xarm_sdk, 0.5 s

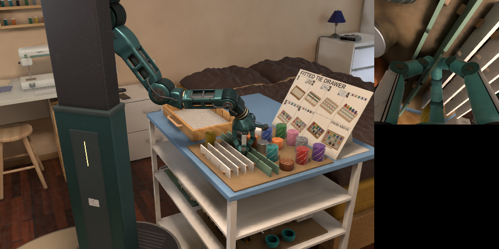R 167 -506 41, 0 0 -100, -70 71 0, 2, tips 0 -13 153, 7 4 151, -6 4 152. Base. Camera -1151 -758 724, 86 32 -39, 34 -94 -3
arm.set_servo_cartesian([167.3, -505.8, 41.3, 179.9, 0.0, -135.4])
arm.set_gripper_position(14)
arm.move_thumb(0.0, -13.2, 152.8)
arm.move_index(7.2, 4.2, 151.0)
arm.move_middle(-6.1, 3.5, 152.3)
base.move(0.0, 0.0, 0.0)

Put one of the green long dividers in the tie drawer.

arm.set_servo_cartesian([167.7, -505.3, 66.5, 179.9, 0.0, -134.9])
arm.set_gripper_position(200)
arm.move_thumb(0.0, 18.2, 131.8)
arm.move_index(-24.5, -14.1, 122.2)
arm.move_middle(26.2, -15.7, 119.9)
